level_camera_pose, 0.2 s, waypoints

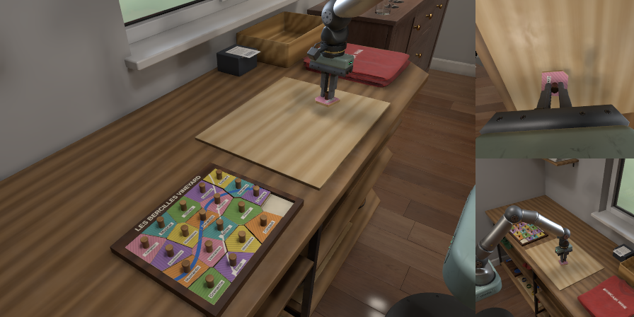R 244 479 952, 0 100 0, -74 0 67, 14. Camera 555, -3 60 80, 100 4 0
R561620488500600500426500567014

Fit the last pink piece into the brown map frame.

R556619477500600500423500564000
